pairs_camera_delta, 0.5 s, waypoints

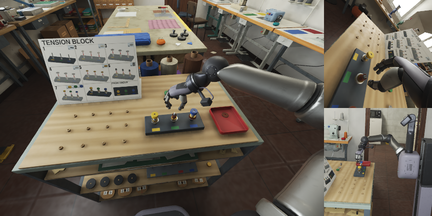R 50 -5 495, -2 67 74, -95 -24 20, 27, tips 12 19 104, 20 59 105, 5 59 105, -8 33 55. Base. Head -7 47. Camera 472, 0 -68 -73

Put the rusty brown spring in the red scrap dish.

position x=+1 y=+12 z=-2 rotation rx=-0.1 ry=-0.9 rz=-1.0 thumb thumb_x=+0 thumb_y=+0 thumb_z=+0 index index_x=+0 index_y=+0 index_z=+0 middle middle_x=+0 middle_y=+0 middle_z=+0 ring ring_x=+0 ring_y=+0 ring_z=+0 | base forward=+0 left=+0 turn_left=+0.0
